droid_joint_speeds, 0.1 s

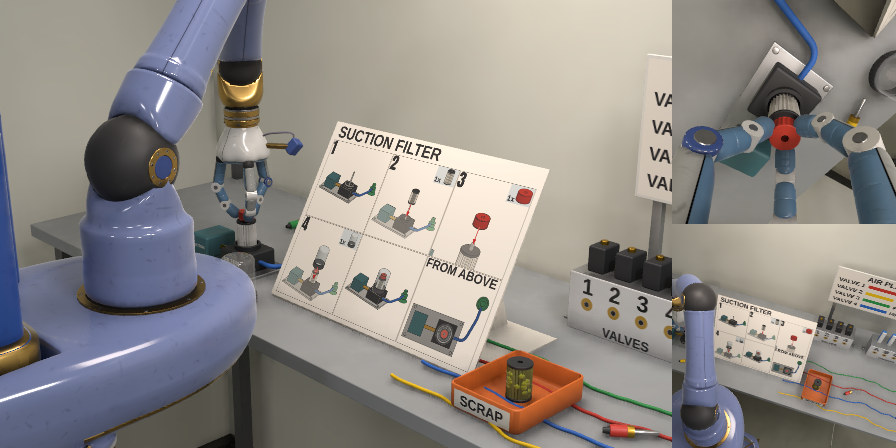R joints -12 39 33 102 -28 47 -127, 435 280 927, -1 -1 -100, -100 -10 1, 19, tips 0 -17 146, 17 9 146, -14 9 146. Torso joints 576. Base. Camera -554 -1049 1448, 64 71 -31, 74 -67 -1

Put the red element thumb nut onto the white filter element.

[-0.36, -0.08, -0.50, -0.07, 0.43, -0.04, 1.81, 0.97, 0.000, 0.000, 0.000, 0.000, 0.000, 0.000, -0.010, -0.002, 0.007, 0.000, 0.000, 0.000, 0.00]
